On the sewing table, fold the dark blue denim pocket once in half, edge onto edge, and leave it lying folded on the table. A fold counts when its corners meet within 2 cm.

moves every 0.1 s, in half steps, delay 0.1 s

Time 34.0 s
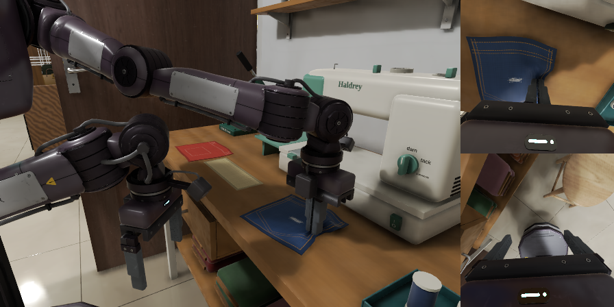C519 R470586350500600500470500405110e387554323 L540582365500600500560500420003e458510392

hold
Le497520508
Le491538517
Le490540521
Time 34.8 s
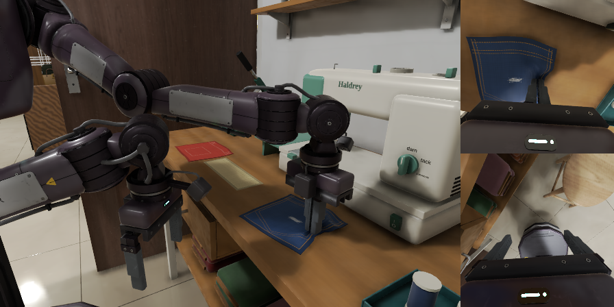C519 R470586350500600500470500405110e387554323 L539582365500600501560500420003e455521398

Le504502516
hold
Le511492514
Le517484515
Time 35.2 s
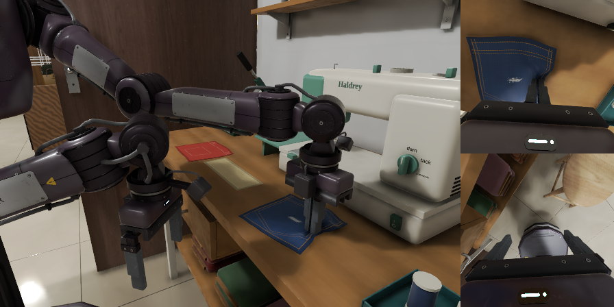C519 R470586350500600500470500405110e387554323 L539582366500600501560500420003e456522401

Le517478512
Le520472509
Le522466509
Le524458508
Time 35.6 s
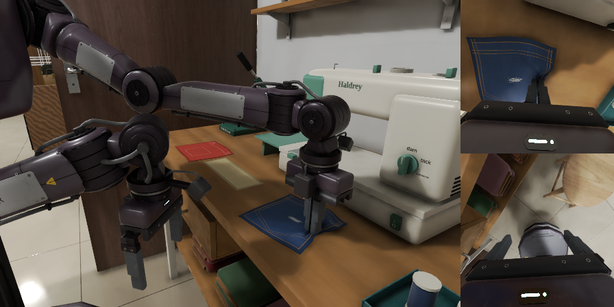C519 R470586350500600500470500405110e387555323 L539582366501600501560500420003e459517403

Le525448504
L493504501494498500500e514472509
L491492503486498494500e495524524
L490478504478500485500
